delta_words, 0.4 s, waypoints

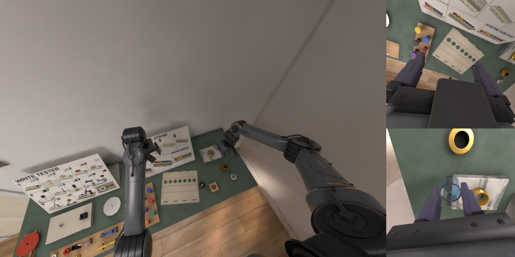R 229 862 392, 0 100 0, -84 0 -54, 39. L -227 635 259, 0 100 0, 84 0 54, 94. Base. Camera 1792, 0 82 57, 100 0 0

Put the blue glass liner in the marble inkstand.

R left 81 away 17 tipaway 0 close 6 L right 0 tipaway 0 B500500500
